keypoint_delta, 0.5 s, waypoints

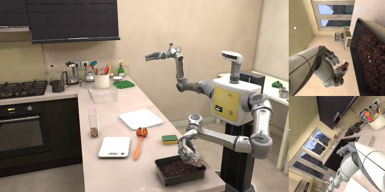R 66 355 1935, -47 7 -88, -87 10 48, 104, tips 9 -10 133, 25 112 135, 7 113 135, -11 113 131. L 211 663 955, 21 54 -82, 85 32 42, 49, tips 13 -16 134, 25 -80 135, 7 -82 136, -12 -79 131. Base. Camera 791, -1 34 94, 100 2 0

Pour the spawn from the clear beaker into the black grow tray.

R500500500500500500500500500r500500500 L482508504495475482518486497t501480497i499511498m500505499r501502499 B500500500
